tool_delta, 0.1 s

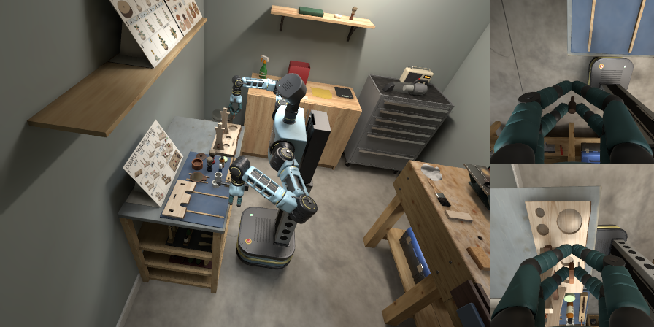R 30 980 1603, 0 100 -10, 99 -2 -12, 0, tips 19 -7 130, 19 6 130, -19 9 131, -19 -11 131. L 53 935 760, 0 100 -1, 11 1 99, 0, tips 19 6 130, 19 -7 130, -19 -13 131, -19 12 131. Base. Camera 1155, 7 67 74, 99 -11 0

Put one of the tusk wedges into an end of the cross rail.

R498456538502499500501t500502499i500497498m500495498r500505498 L501500500500500500500t500498499i500504498m500506498r500494499 B500500500
